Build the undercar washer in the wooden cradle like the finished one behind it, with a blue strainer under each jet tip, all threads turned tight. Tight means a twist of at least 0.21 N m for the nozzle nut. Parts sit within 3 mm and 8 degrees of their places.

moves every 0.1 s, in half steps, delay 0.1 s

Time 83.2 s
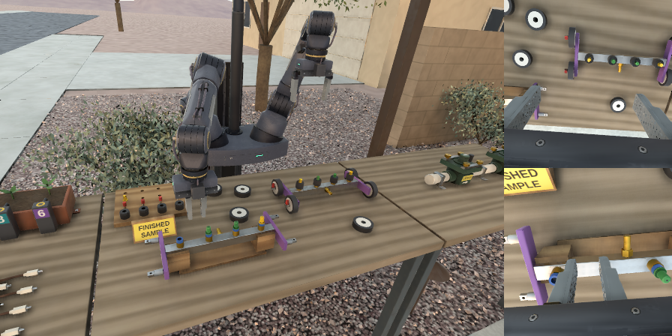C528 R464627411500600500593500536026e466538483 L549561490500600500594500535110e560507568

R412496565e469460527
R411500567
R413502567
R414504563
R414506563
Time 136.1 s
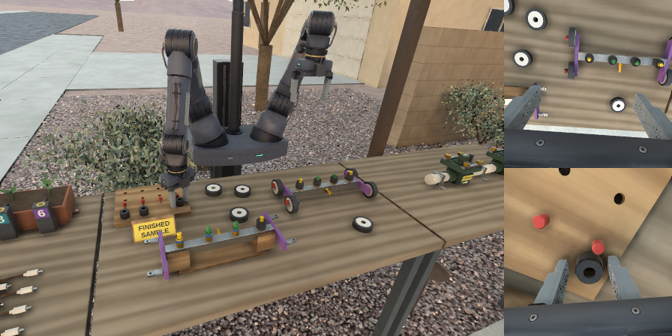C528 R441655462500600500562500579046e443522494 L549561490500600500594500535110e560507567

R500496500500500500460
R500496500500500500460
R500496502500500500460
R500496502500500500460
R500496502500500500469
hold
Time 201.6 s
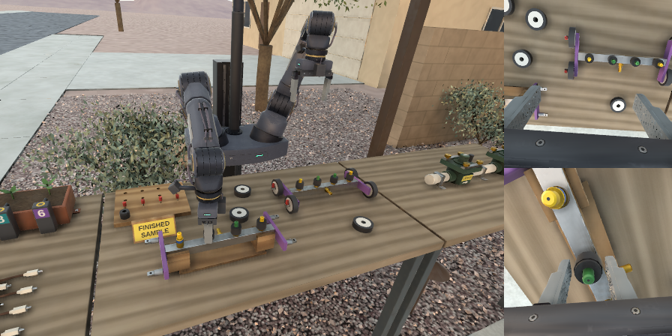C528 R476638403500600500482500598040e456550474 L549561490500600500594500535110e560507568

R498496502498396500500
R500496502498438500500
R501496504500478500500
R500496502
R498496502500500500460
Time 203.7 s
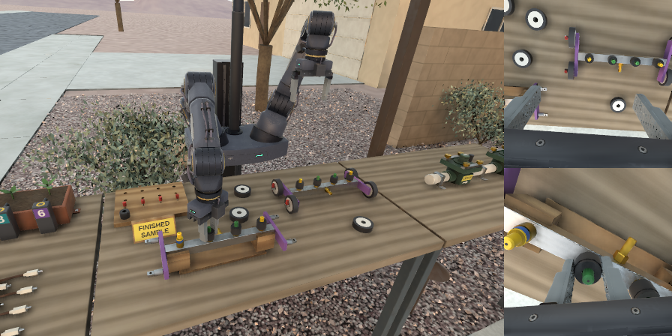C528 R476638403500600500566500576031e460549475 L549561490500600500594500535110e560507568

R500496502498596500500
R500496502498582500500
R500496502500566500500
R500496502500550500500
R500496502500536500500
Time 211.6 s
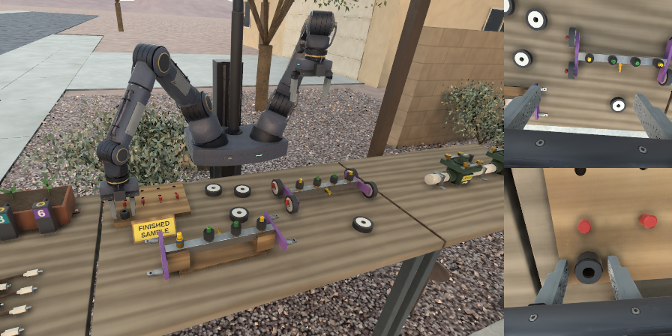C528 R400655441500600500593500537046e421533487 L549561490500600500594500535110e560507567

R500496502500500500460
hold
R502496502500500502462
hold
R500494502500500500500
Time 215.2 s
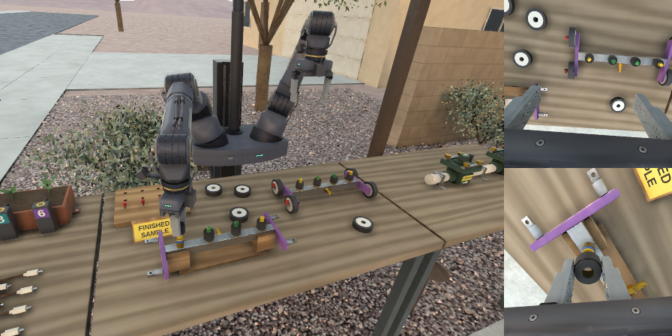C528 R457628396500600500511500599031e446551472 L549561490500600500593500535110e560507568

R500508502
R500508502
R500508502
R500508502
R500508502
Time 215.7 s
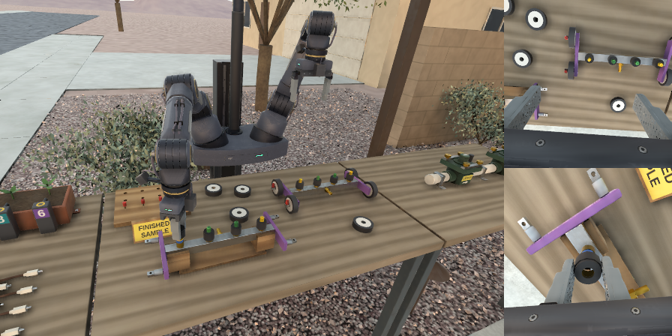C528 R457631396500600500511500599031e446552472 L549561490500600500594500535110e560507568

R500506502
R500506502
R500508502
R500508502
R500506502
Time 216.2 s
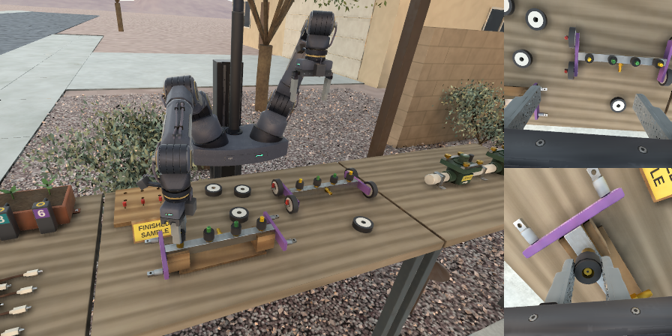C528 R457635396500600500511500599031e446553471 L549561490500600500594500535110e560507568

R500506502
R500506502
R500504502
hold
hold
R500500502500546500500
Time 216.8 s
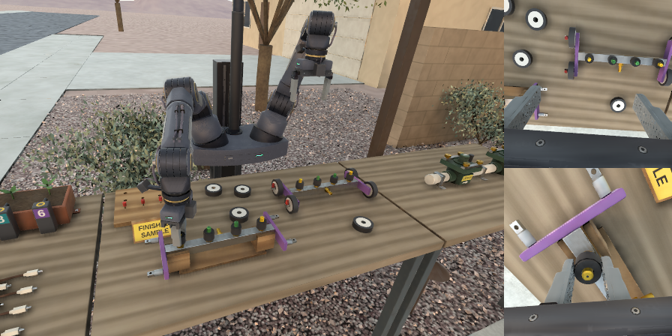C528 R457636396500600500511500599031e446554471 L549561490500600500594500535110e560507568

R500500502500592500500
R500500502500610500500
R500500502498610500500
R500500502498612500500e522508499
R500500502498612498500
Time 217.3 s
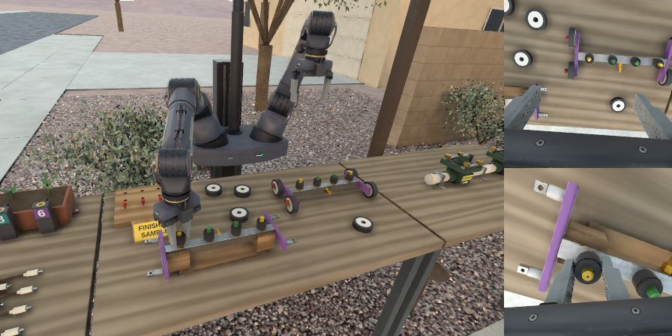C528 R457637396499600500576501565031e449554471 L549561490500600500594500535110e560507568

R500500502498612500500
R500500502500612500500
R500500502500614500500
R500500502500614500500
R500500502498612500500
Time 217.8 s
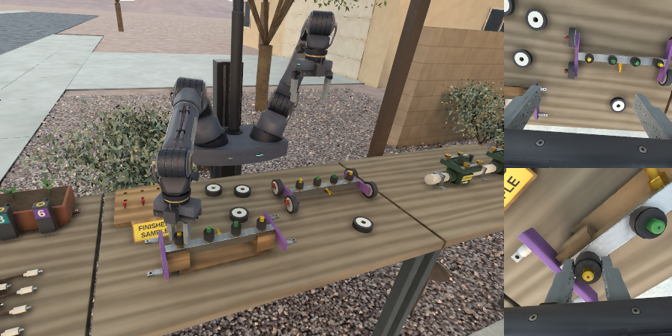C528 R457637396499600500595500467031e453554471 L549561490500600500594500535110e560507568

R500500502498610500500
R500500502500614498500
R500500502498612498500
R500500502498612500500
R500500502500606500510
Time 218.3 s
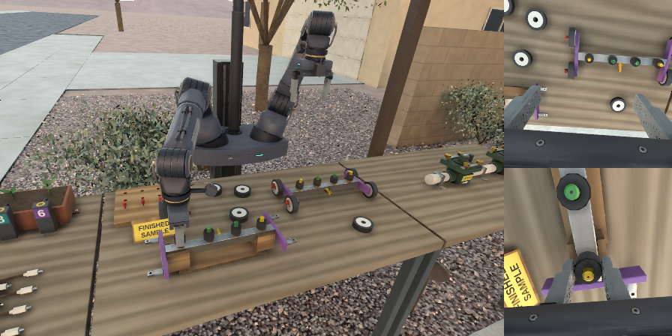C528 R457637396500600500519500402031e457554472 L549561490500600500593500535110e560507568

R500500502500566500509
R500498502498524500500
hold
hold
R500496502
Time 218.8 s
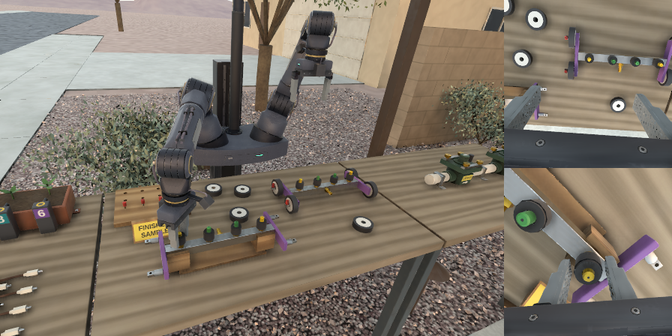C528 R457637396500600500469500405040e459555472 L549561490500600500594500535110e560507568

R500496502500494500500
R500496502500454500500e501512496
R500496502500412500500
R500496502500392500500
R498496502500392500500
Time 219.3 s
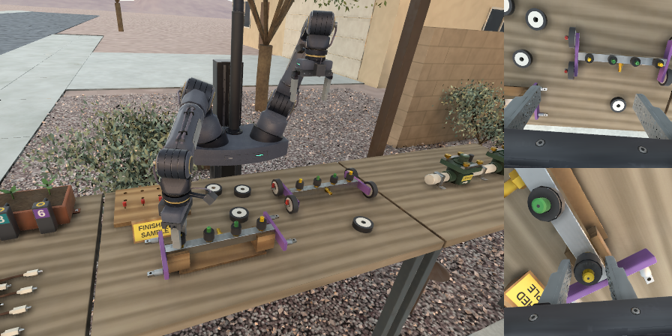C528 R458637396500600500504500400040e458555472 L549561490500600500594500535110e560507568

R498496502500390500500
R501496504500388500500
R501496504500392500500
R498496502500390502500
R498496502500388502500
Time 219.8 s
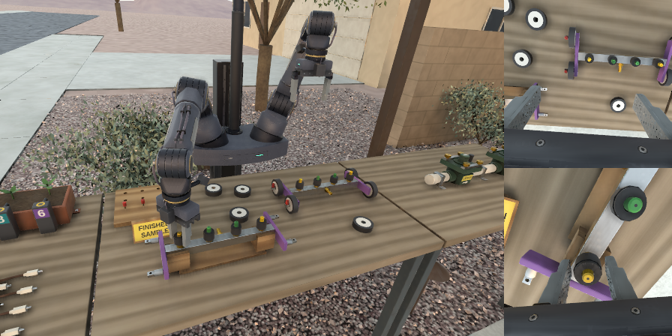C528 R458637396500600500588500452040e454553471 L549561490500600500593500535110e560507568

R500496502500390500500
R500498502500392500500
R500498502500388500500
R500496502500388500500
R500494502500388502500
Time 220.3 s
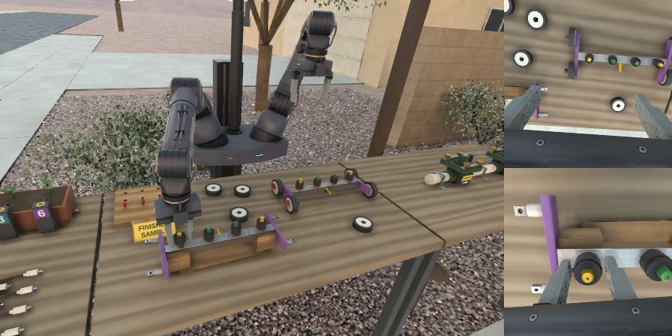C528 R457637396500600500585500552040e450553471 L549561490500600500594500535110e560507568

R500496502500392502500
R501496504500390500500
R498496502500390500500
R500496502500390500500e495516495
R501498504500390500500
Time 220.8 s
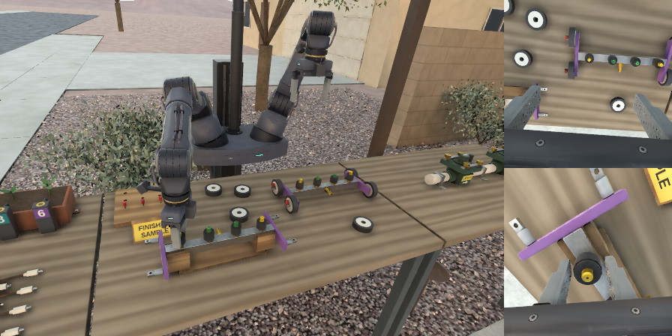C528 R457637396500600499497501600040e445554471 L549561490500600500594500535110e560507568

R500496502500398502500
R500496502500436500500
hold
R500496502
R500496502500500500460
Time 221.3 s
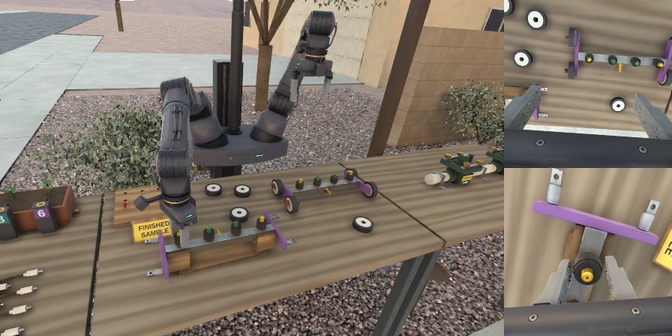C528 R457637396500600500433500574040e444555470 L549561490500600500594500535110e560507568

hold
hold
hold
hold
hold
R500496502500508500500
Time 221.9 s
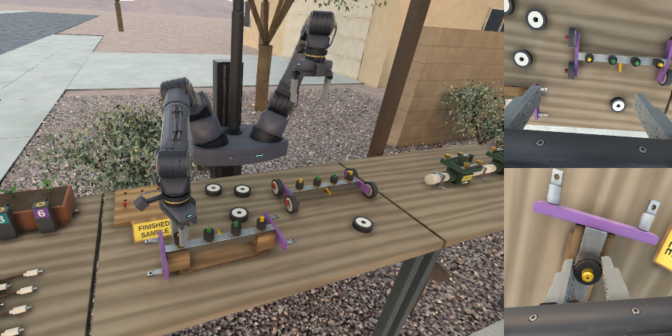C528 R457637396500600500433500574031e444555470 L549561490500600500594500535110e560507568

R500496502500546500500
R500496502498588500500
R500496502498608500500
R500496502500612500500
R500496502500608500500
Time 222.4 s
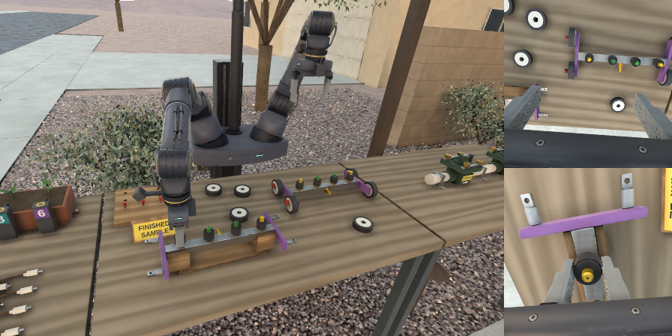C528 R457637396500600500483500598031e446554471 L549561490500600500594500535110e560507568

R500496502498610500500
R500496502500612500500
R500496502500610500500
R500496502498610500500
R500496502498612500500
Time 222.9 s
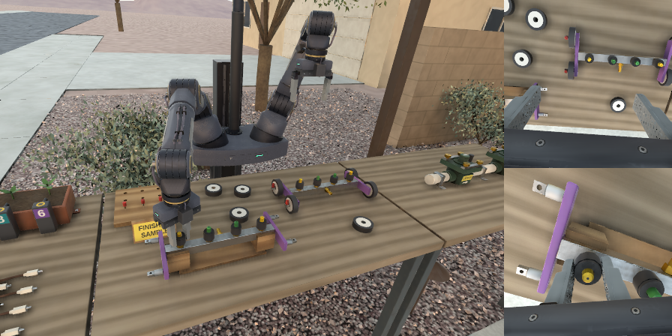C528 R457637396500600500576500565031e449554471 L549561490500600500594500535110e560507568

R500496502500612500500
R500496502500610500500
R500496502498608500500
R500496502498610500500
R500496502500610500500
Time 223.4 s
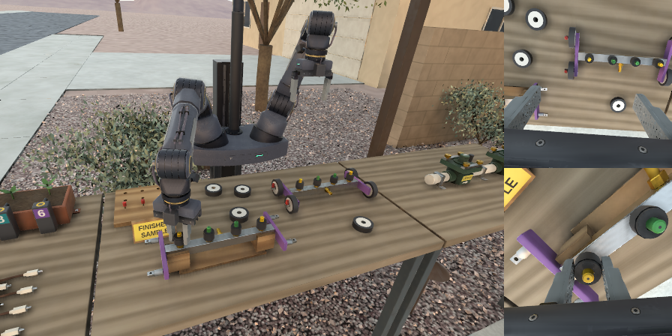C528 R457637396500600500594500466031e453554471 L549561490500600500594500535110e560507568

R500496502500612500500e524516499
R500496502498610500500
R500496502498610500500
R500496502500612500500
R500496502500602500500
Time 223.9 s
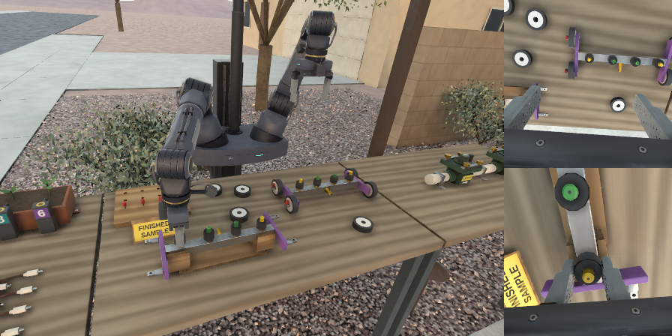C528 R457638396500600500517500402031e458555472 L549561490500600500594500535110e560507568

R500496502498564500500
R500496502498520500500
hold
hold
R500496502500500500510
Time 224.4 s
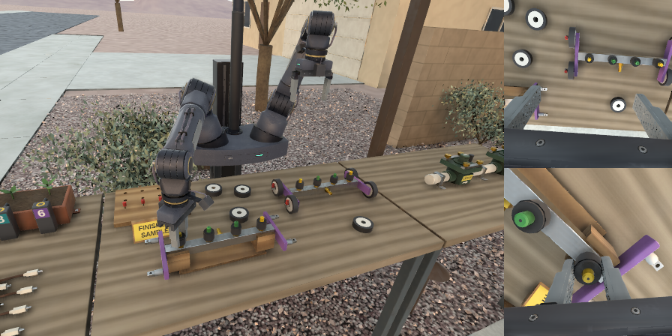C528 R457638396500600500469500405031e459555472 L549561490500600500593500535110e560507568

R500496502500500500509
hold
hold
hold
hold
R500496502498492500500
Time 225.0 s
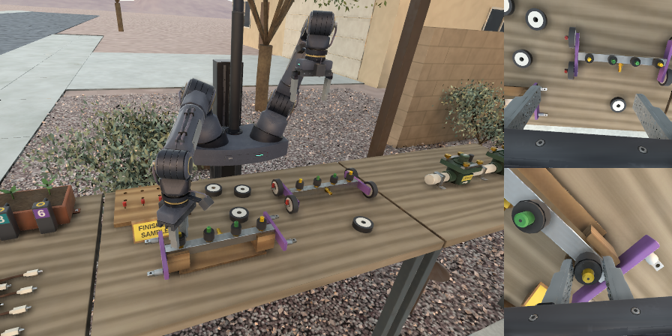C528 R457638396500600500469500405040e459556472 L549561490500600500594500535110e560507568

R500496502500454500500
R500496502500412500500
R498496502500394500500
R499496504500392500500
R498496502500390502500
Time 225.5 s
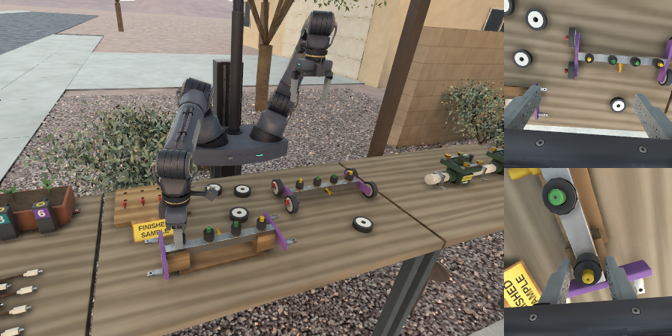C528 R458638396500600500524500403040e457555472 L549561490500600500594500535110e560507568

R500496502500388502500
R500496502500390500500
R498496502500390500500
R498496502500390500500
R501496504500390500500
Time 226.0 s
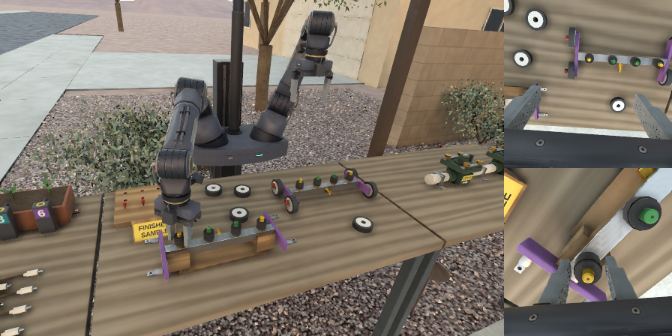C528 R457638396500600500596500472040e453554471 L549561490500600500594500535110e560507568

R501496504500388500500
R500496502500390502500
R500496502500390502500
R500498502500390500500
R500496502500390500500
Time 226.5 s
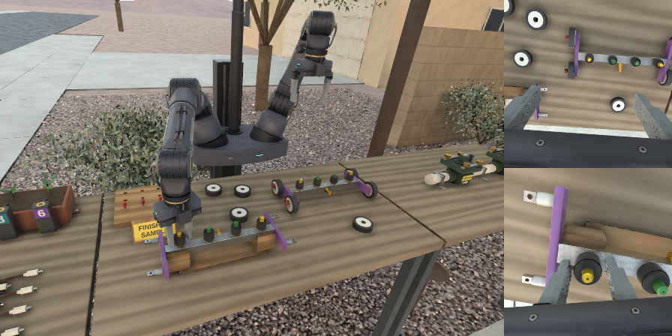C528 R457638396499600500572501569040e449554471 L549561490500600500594500535110e560507568

R500496502500390500500e495514495
R500496502500392500500
R500496502500388502500
R498496502500388502500
R501496504500396500500
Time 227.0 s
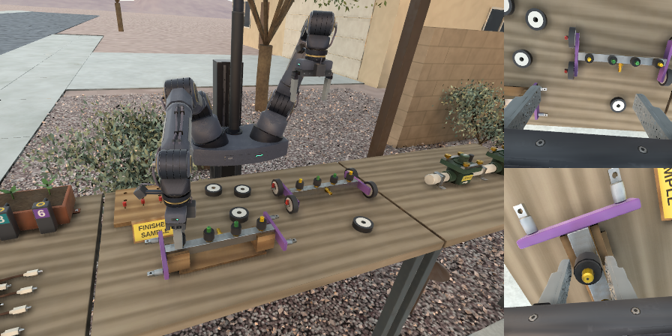C528 R457638396500600500477500597040e446554471 L549561490500600500594500535110e560507568

R500496502500438500500
R500496502500478500500
hold
R500496502500500500460
hold
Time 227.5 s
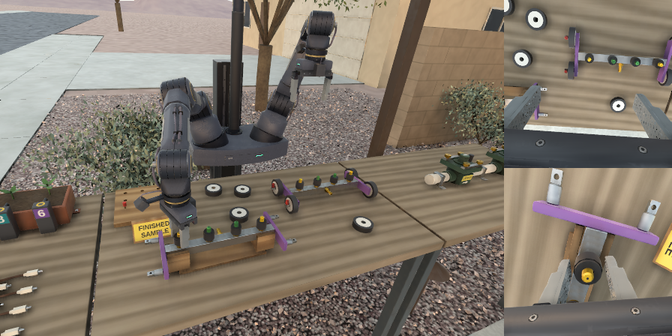C528 R457638396500600500433500574040e444555470 L549561490500600500594500535110e560507568

hold
hold
hold
hold
R500496502500508500500
R500496502498548500500
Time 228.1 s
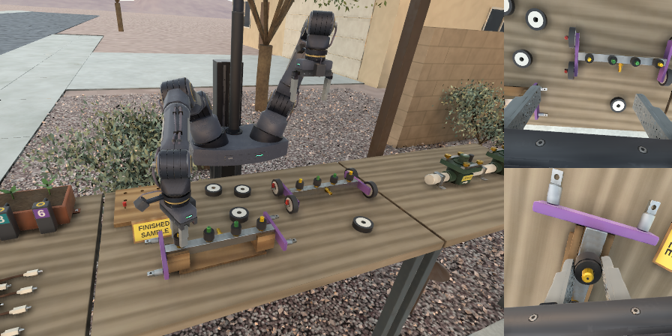C528 R457638396500600500433500574031e444555470 L549561490500600500594500535110e560507568

R500496502498588500500
R500496502500608500500
R500496502500610500500
R500496502498610500500
R500496502498612500500
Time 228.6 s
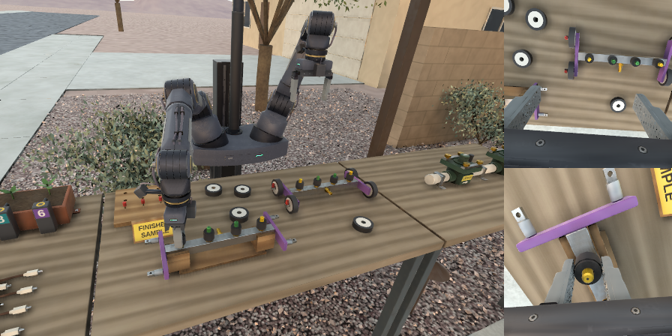C528 R457638396500600500502500600031e446555470 L549561490500600500594500535110e560507568

R500496502498612500500
R500498502498610500500
R500496502498610500500
R500496502498612500500
R500496502498612500500
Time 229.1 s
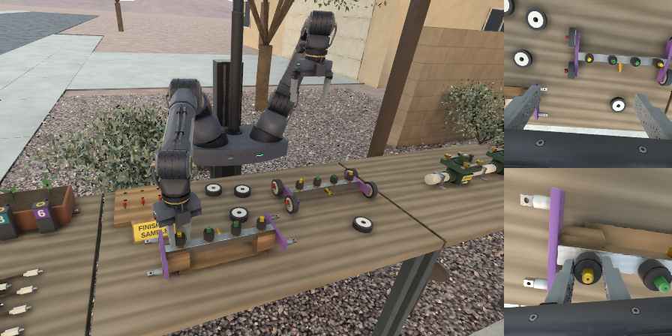C528 R457638396500600500588500548031e450554471 L549561490500600500594500535110e560507568

R500496502498610500500
R500496502500610500500
R500496502500612500500
R500496502498610500500
R500496502500612500500
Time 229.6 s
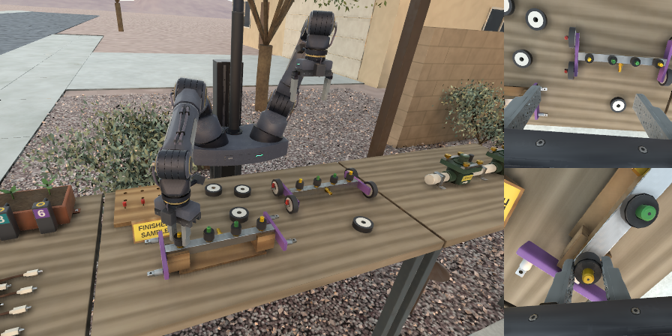C528 R457638396500600500586500448031e454554471 L549561490500600500594500535110e560507568

R500496502500612500500e524518497
R500496502498612500500
R500496502500608500500
R500496502500602500500
R500496502498564500500
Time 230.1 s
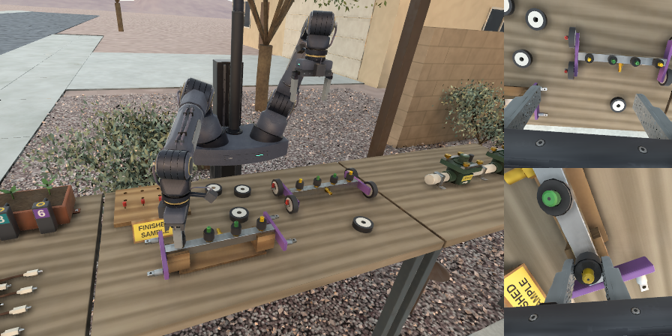C528 R457638396500600500497500400031e459555471 L549561490500600500594500535110e560507568

R500496502498524500500
hold
hold
R500496502500498500510
R500496502500498500509
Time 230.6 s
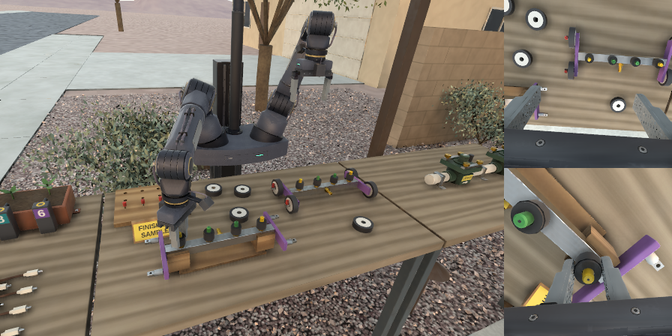C528 R457638396500600500469500405031e460556472 L549561490500600500594500535110e560507568

hold
hold
hold
hold
R500496502500494500500
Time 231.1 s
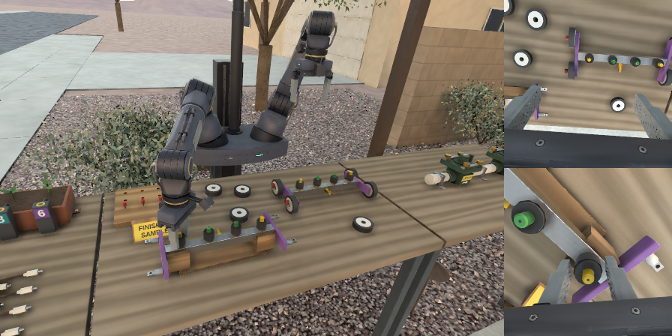C528 R457638396500600500469500405040e460556472 L549561490500600500593500535110e560507568

R500496502500454500500
R499498504500412500500
R499496504500394500500
R498496502500390500500
R500496502500388500500
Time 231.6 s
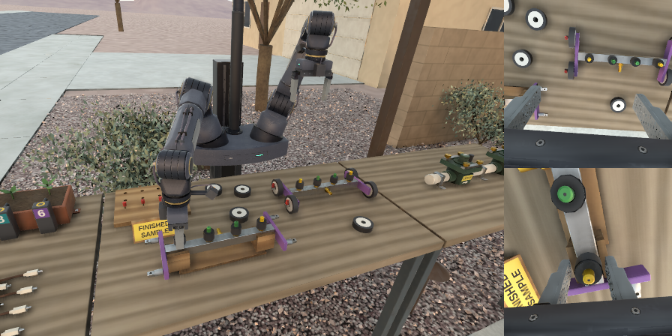C528 R457638396500600500533500406040e457555472 L549561490500600500594500535110e560507568

R500496502500388500500
R498496502500390500500
R498496502500390500500
R500496502500390502500
R500496502500390502500
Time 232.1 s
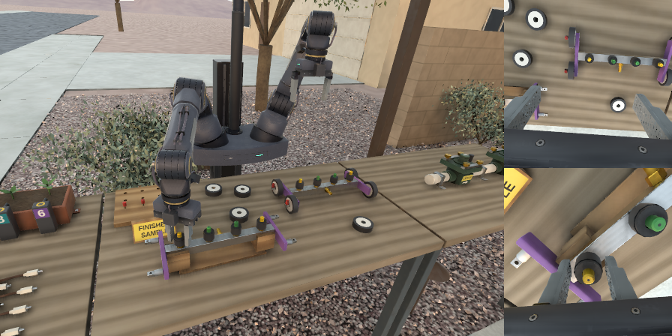C528 R457638396500600500598500482040e453554471 L549561490500600500594500535110e560507568

R500496502500390500500
R500496502500392500500
R501498504500388500500
R501498504500390500500
R500496502500390500500
